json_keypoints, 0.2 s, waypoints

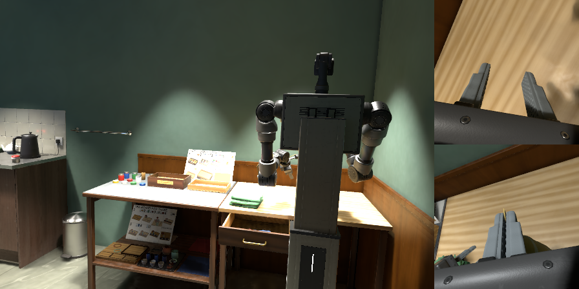R 577 -87 1242, 79 22 -57, 12 -97 -20, 2. L 576 125 1001, 65 -29 -70, -76 -26 -59, 43. Base. Camera -1502 104 1423, 96 25 -12, 26 -97 3
{"right": {"points": [482.8, -113.3, 1310.9, 576.1, -76.4, 1244.1, 578.8, -98.2, 1239.7]}, "left": {"points": [498.5, 159.4, 1085.2, 552.6, 116.3, 982.2, 600.2, 132.8, 1019.3]}, "base": [0.0, 0.0, 0.000]}

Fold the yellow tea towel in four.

{"right": {"points": [482.9, -113.1, 1310.8, 576.2, -76.0, 1244.1, 579.0, -98.2, 1239.6]}, "left": {"points": [505.3, 148.4, 1080.5, 560.9, 90.6, 986.4, 606.1, 111.0, 1019.5]}, "base": [0.1, 0.0, 0.000]}
